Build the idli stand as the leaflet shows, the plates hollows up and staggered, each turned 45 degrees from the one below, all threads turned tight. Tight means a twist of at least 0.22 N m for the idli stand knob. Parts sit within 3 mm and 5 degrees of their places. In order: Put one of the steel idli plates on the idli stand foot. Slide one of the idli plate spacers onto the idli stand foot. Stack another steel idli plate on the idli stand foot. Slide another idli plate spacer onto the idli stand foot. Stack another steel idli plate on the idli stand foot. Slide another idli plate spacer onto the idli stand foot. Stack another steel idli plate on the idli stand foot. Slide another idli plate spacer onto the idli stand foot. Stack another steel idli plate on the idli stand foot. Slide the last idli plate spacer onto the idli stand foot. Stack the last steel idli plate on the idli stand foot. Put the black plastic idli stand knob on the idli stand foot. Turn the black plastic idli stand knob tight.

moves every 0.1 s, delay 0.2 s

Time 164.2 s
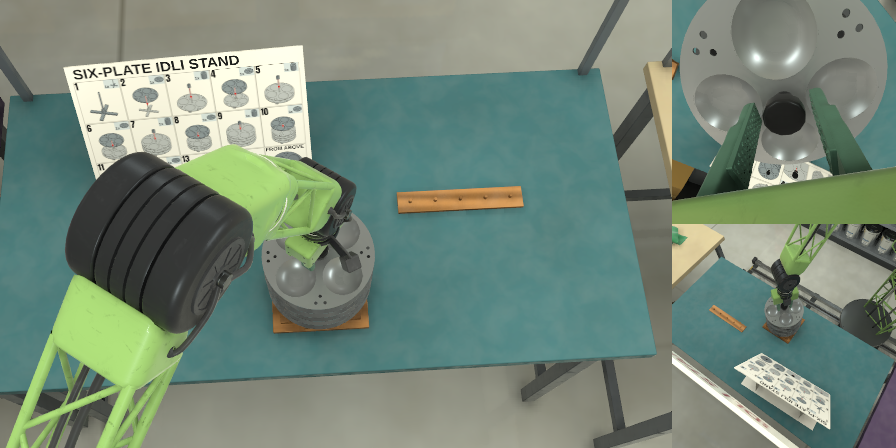C570 R496831355500600500457500410048e465670303

R500500500500459500500
R500500500500459500500
R500500500500459500500
R500500500500460500500
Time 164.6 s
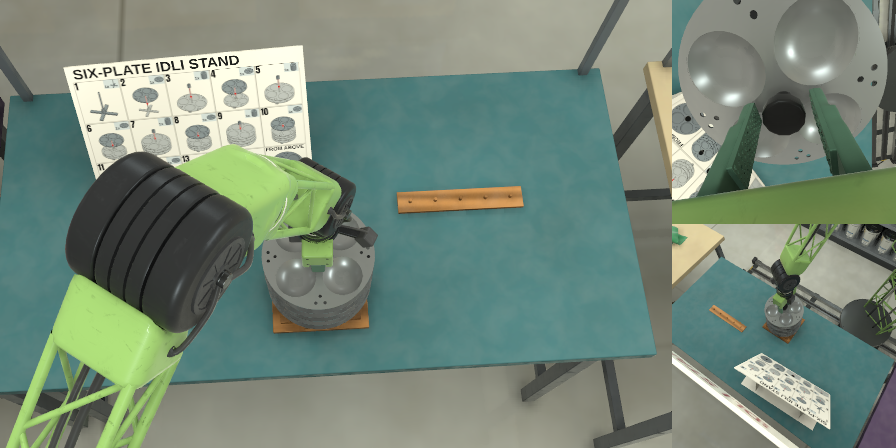C570 R496831355500600500518500402048e465669303

R500500500500462500476
R500500500500473500500
hold
R500500500500498500500
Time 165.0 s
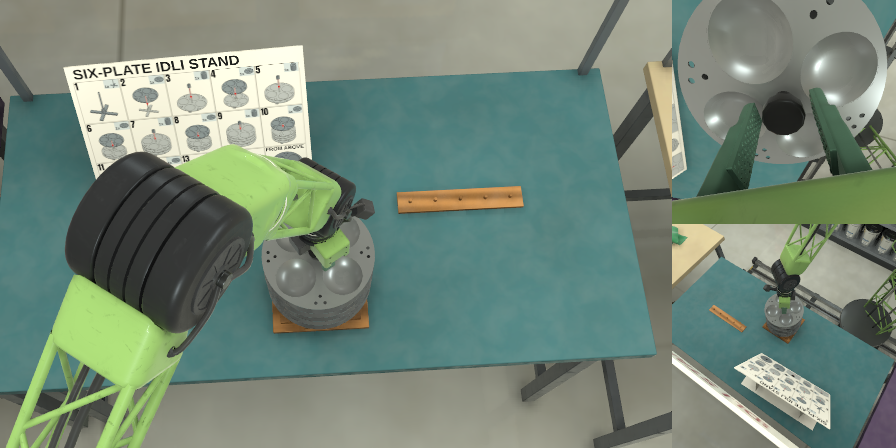C570 R496831355500600500569500427042e465669303

hold
hold
hold
R500500500500511500500
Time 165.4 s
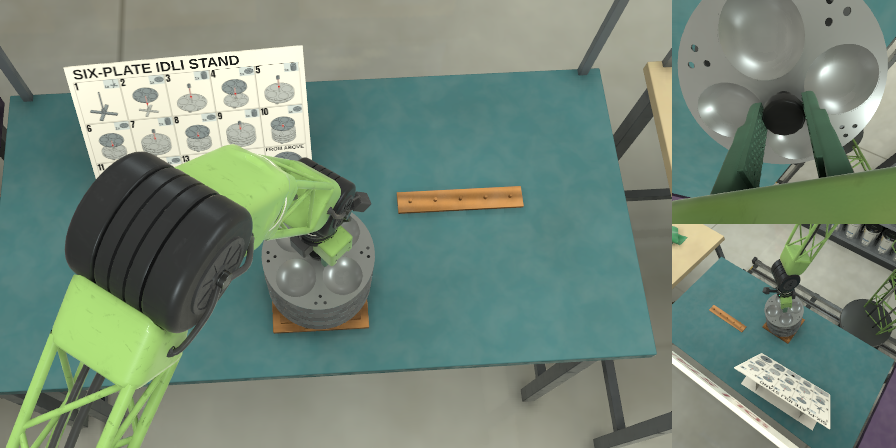C570 R496831355500600500572500431034e465670303

R500500500500527500500
R500500500500537500500
R500500500501540500500
R500500500501541500500
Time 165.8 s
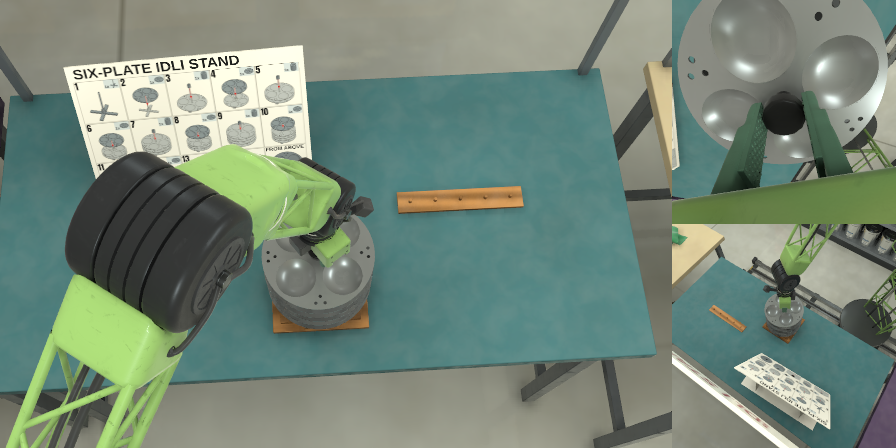C570 R496831355500600500552500414034e465670303

R500500500500541500500
R500500500500541500500
R500500500501541500500
R500500500501541500500
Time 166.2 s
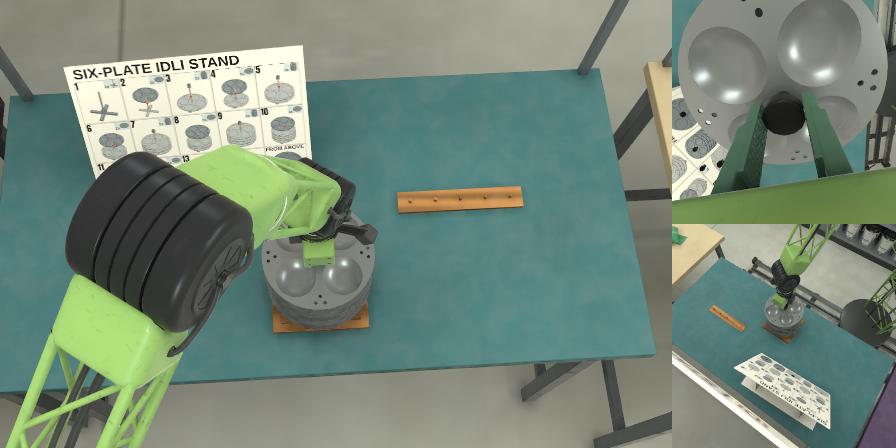C570 R496831355500600500493500400034e465670303

R500500500500541500500
R500500500500542500500
R500500500501542500500
R500500500500541500500
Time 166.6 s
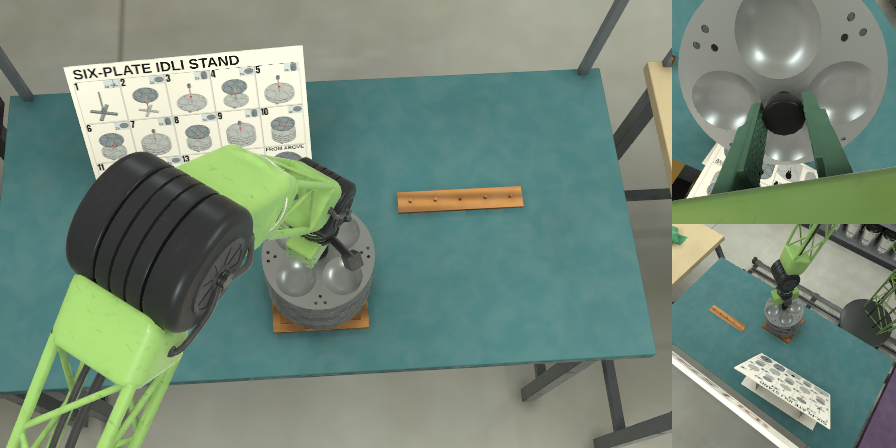C570 R496831355500600500436500423034e465670303

R500500500500541500500
R500500500500541499500
R500500500500541499500
R500500500500541500500
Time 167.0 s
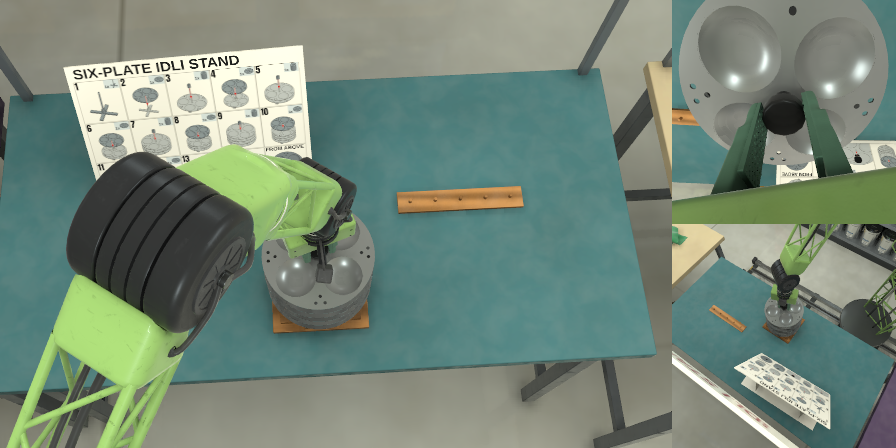C570 R496831355500600500403500475034e465670303

R500500500500541500500
R500500500500541499500
R500500500500541499500
R500500500500542500500
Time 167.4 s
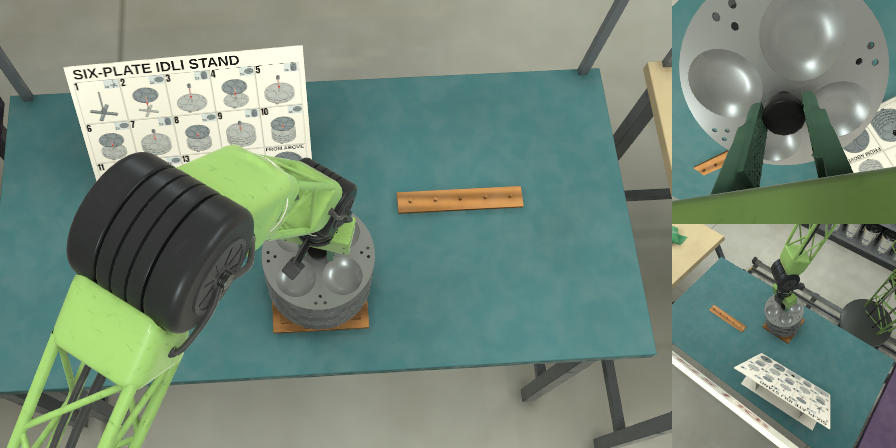C570 R496831355500600500407500536034e465670303

R500500500500541499500
R500500500500541499500
R500500500500541500500
R500500500500541500500
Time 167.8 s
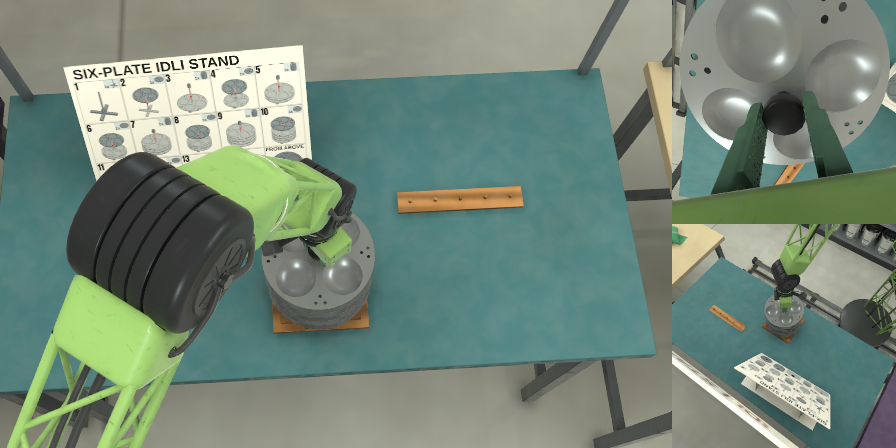C570 R496831355500600500445500584034e465670303

R500500500500541500500
R500500500500542500500
R500500500500542500500
R500500500500541500500
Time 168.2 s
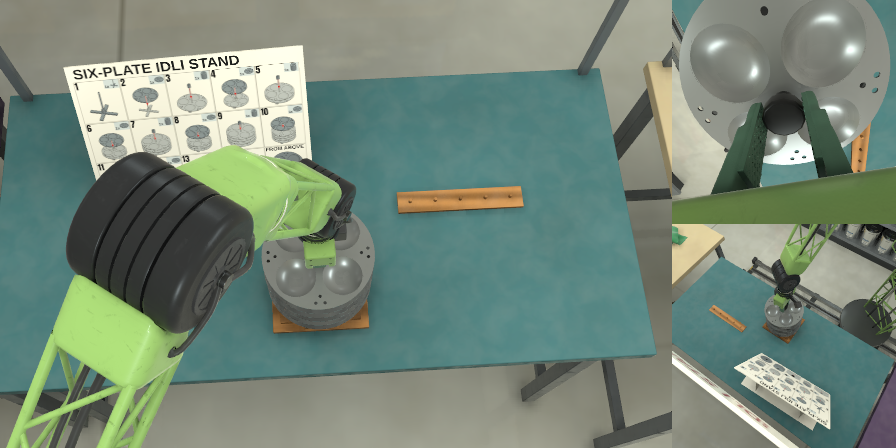C570 R496831355500600500504500600034e465670303

R500500500500541500500
R500500500500541500500
R500500500500541500500
R500500500500541500500
